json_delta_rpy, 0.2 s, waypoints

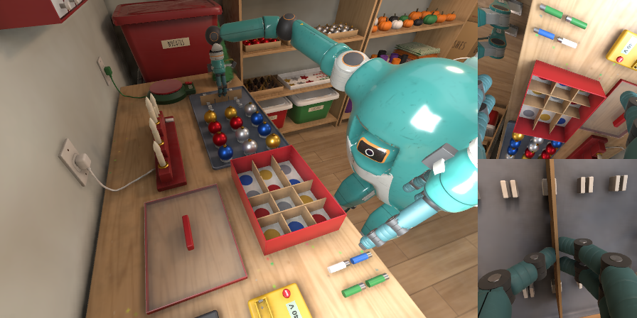R 457 -582 49, 0 17 -99, 0 99 17, 0, tips 0 -9 145, 12 7 147, -12 7 146. L 370 252 221, 9 -24 -97, 95 33 1, 126, tips 0 75 145, 12 -74 147, -12 -74 147. Base. Camera 655 364 534, -20 -70 -69, -95 30 -4

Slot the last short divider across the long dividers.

{"right": {"position": {"x": 0.0, "y": 0.0, "z": 9.0}, "thumb": {"thumb_x": 0.0, "thumb_y": 11.6, "thumb_z": -5.5}, "index": {"index_x": 0.0, "index_y": -9.4, "index_z": -3.8}, "middle": {"middle_x": 0.0, "middle_y": -8.6, "middle_z": -3.5}}, "left": {"position": {"x": -0.1, "y": -0.2, "z": 0.1}}, "base": {"forward": 0.0, "left": 0.1, "turn_left": 0.0}}
